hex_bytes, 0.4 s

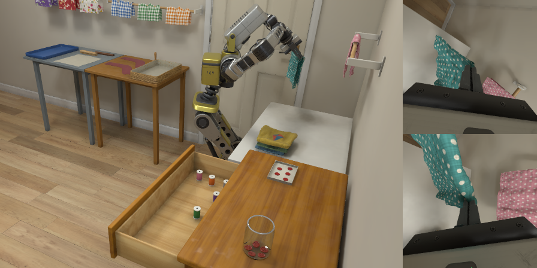R 587 477 1915, 71 70 7, 71 -71 -1, 2. L 590 475 2130, 70 70 -9, 71 -71 -1, 2. Base. Camera 1644, 2 46 89, 100 -5 0

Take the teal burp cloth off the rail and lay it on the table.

805800801800800800FFF800800800800800800FFF8797F3591
